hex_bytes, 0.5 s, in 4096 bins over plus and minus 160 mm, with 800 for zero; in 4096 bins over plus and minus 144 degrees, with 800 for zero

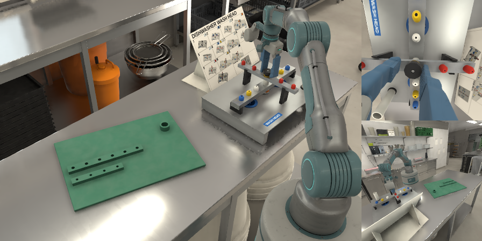R 370 866 1380, 0 100 -1, -50 1 87, 48. Base. Camera 1041, 0 64 77, 100 -1 0

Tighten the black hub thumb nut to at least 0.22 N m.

7F27F26888018017EB76B800800800
